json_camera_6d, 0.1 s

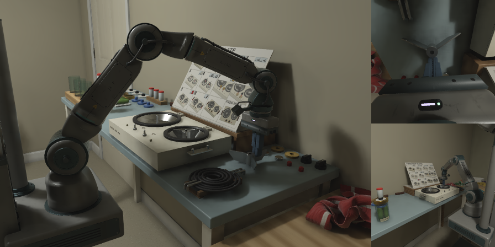R 223 89 983, -1 96 29, -54 -25 81, 1. Base. Camera 412, 0 -96 -29
{"arm": {"position": [0.223, 0.089, 0.983], "rotation": [-0.842, 0.150, -0.518, -0.539, -0.247, 0.805], "gripper": 0.001}, "base": [0.000, 0.000, 0.000]}

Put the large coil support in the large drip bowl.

{"arm": {"position": [0.222, 0.060, 0.974], "rotation": [-0.842, 0.151, -0.518, -0.539, -0.246, 0.805], "gripper": 0.000}, "base": [0.000, 0.000, 0.000]}
